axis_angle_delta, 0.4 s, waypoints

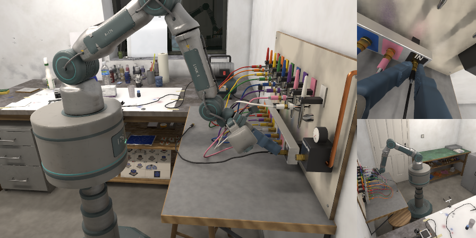R 742 -130 933, 84 -17 -52, -4 -97 25, 11. Base. Camera 543 -916 1363, -14 91 -38, 99 13 -4

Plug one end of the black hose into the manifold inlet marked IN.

position: 0.0 0.0 0.1; rotation: 0.31 0.95 0.03 0.2; gripper: 2.1
